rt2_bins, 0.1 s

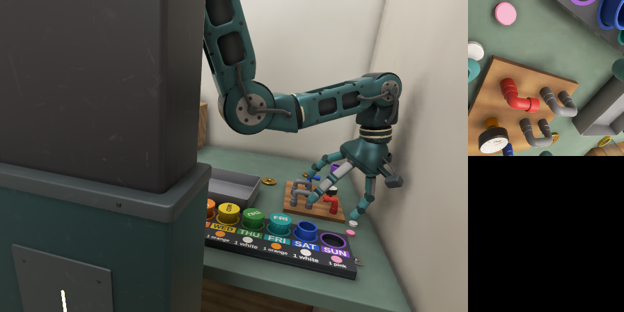R 245 -301 60, 2 48 -88, -1 88 48, 141, tips 0 -79 152, 68 39 152, -68 39 152. Base. Camera -356 -202 317, 93 19 -31, 23 -97 9

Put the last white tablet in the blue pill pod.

0 125 128 129 128 128 128 9 128 128 128 128 128 128 128 128 128 128 128 128
